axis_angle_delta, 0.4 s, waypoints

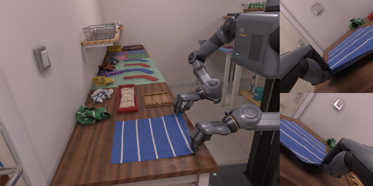R 432 -26 834, 50 2 -86, 86 2 50, 0, tips 16 40 124, 24 51 125, 6 49 125, -13 48 121. L 427 226 838, 50 2 -86, -86 -2 -50, 0, tips 16 -40 123, 24 -50 125, 6 -47 124, -13 -48 121. Base. Camera 632 783 1325, -1 -91 -41, -100 5 -8

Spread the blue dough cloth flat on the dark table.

right position: -1.0 0.0 -0.5; rotation: -0.14 0.99 -0.06 0.1; thumb: 0.5 2.7 -1.2; index: -0.1 -1.7 -0.8; middle: 0.0 -0.9 -0.5; ring: 0.0 0.0 0.0
left position: -0.9 0.0 -0.5; rotation: -0.12 0.99 -0.04 0.1; thumb: 0.4 -2.6 -1.2; index: -0.1 1.7 -0.8; middle: 0.0 0.7 -0.4; ring: 0.0 -0.1 0.0
